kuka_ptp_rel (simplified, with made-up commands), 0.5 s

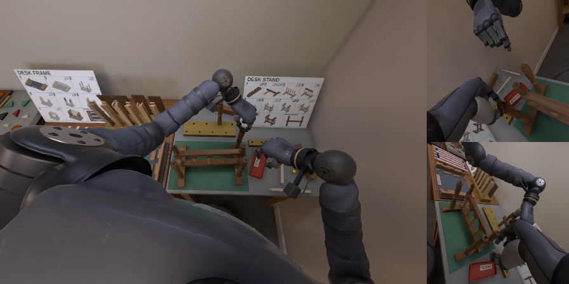R joints 10 20 -29 132 42 -87 -16, 361 -34 294, 4 9 -100, 40 91 9, 10, tips 15 29 124, 15 65 126, 6 44 74, -10 40 66, -21 39 59. L joints 30 22 -29 92 71 -88 -60, 485 83 246, 0 -8 -100, 8 99 -8, 0, tips 15 -37 124, 16 -58 126, 6 -45 62, -10 -43 56, -22 -41 51. Torso joints 912. Base. Head 27 62. Camera 106 29 801, 42 22 -88, 46 -89 0

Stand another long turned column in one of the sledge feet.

R: PTP_REL {A1 0.26, A2 -0.07, A3 0.09, A4 -0.43, A5 0.25, A6 0.01, A7 -0.13}
R: GRIP(9.8)
L: PTP_REL {A1 -1.16, A2 -0.11, A3 -0.40, A4 -2.77, A5 -0.37, A6 1.92, A7 -3.11}
L: GRIP(0.0)
